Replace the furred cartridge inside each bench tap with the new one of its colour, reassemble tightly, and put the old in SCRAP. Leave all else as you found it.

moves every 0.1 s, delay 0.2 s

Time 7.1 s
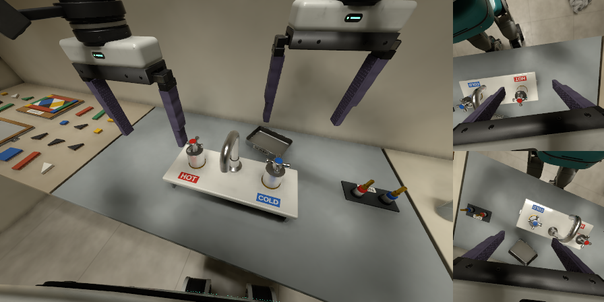C546 R539547320500600500400500509128e598491275 L461556317502600499404502529128e393506289

hold
hold
R500498500500516500460 L500498500500500501460
R500497500500531500460 L501496500501500501460
R499498498500536500460 L504494502501500500460
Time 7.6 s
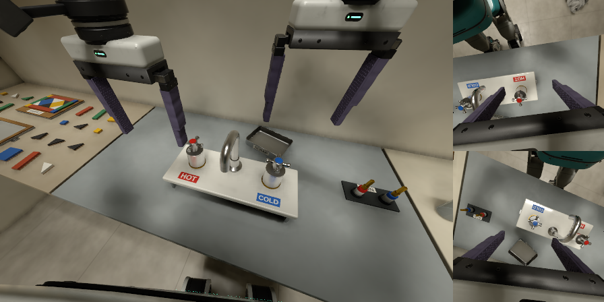C546 R539547320500600500400500509128e597491275 L461556318500600500405501530128e394506289

R497501497500536500460 L507495505500500500460
R495505496500536500480e495490493 L511498509500500500474
R495509495500536500500e495489492 L515501513
R493513493500536500500 L518504515
R492516492500536500500 L520507517
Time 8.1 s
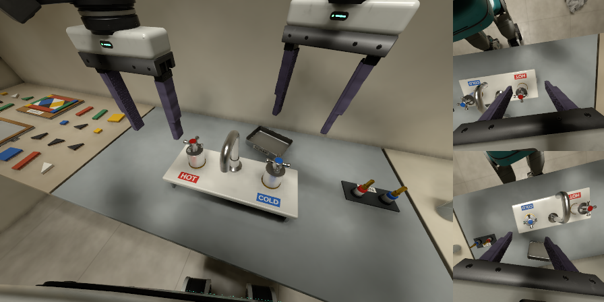C546 R537548319500600500432500573076e595486271 L465554321500600500405500530077e399504292

R493519492500536500500 L520509517e520498511
R493522493500536501500 L519511516
R495522494500536501500e494492496 L514513512
R497520497500535500500e492492496 L510514509
R498516498500527500500e494496498 L505515504
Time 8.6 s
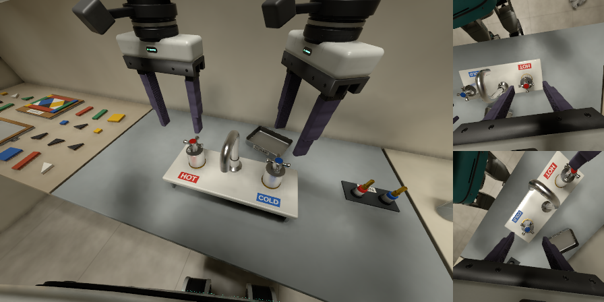C546 R533557315500600500488500599076e593483270 L475558329499600500405500530077e408504298

R499513499500516500500e497499500 L502514502
R500509500500507500500e499500501 L500510501
R500505500500502500500 L499507500
hold
R500501500
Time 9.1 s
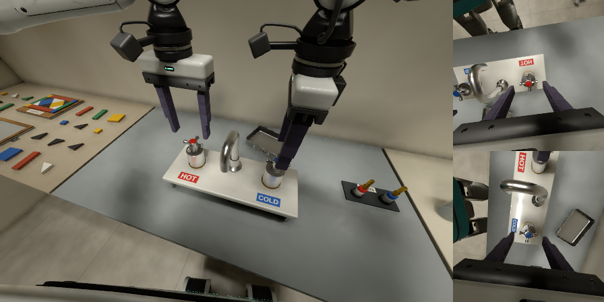C546 R532565314500600500530500595076e590481269 L478565331500600500405500530077e410506300

hold
hold
hold
R500505500 L500506500
R500512500 L501513500
R500521500500501500500 L500521500
